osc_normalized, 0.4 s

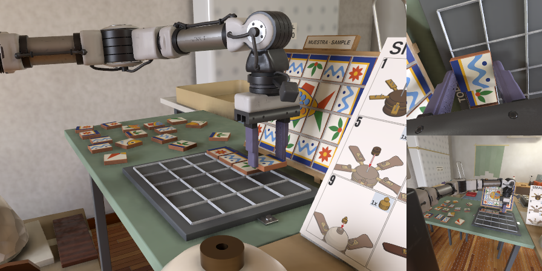R 678 -469 56, 0 0 -100, -98 18 0, 51. Base. Camera 181 -928 285, 59 77 -26, 79 -62 -4

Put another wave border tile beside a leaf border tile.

[0.003, -0.001, -0.054, 0.000, 0.000, 0.000, 0.18, 0.000, 0.000, 0.000]
